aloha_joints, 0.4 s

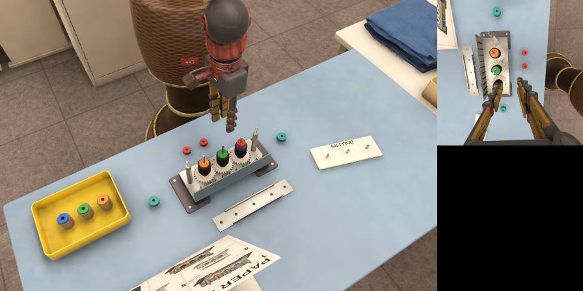R joints -7 13 34 92 0 39 -107, 575 71 159, 1 0 -100, -92 -40 -1, 35. Torso joints 262. Base. Camera 1100 -4 817, -56 6 -82, 12 99 0
[-0.126, 0.235, 0.601, 1.610, 0.006, 0.684, -1.865, 0.27, 0.262, 0.000, 0.000, 0.000]

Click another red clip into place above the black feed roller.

[-0.039, 0.242, 0.693, 1.685, 0.002, 0.518, -1.948, 0.27, 0.262, 0.000, 0.000, 0.000]
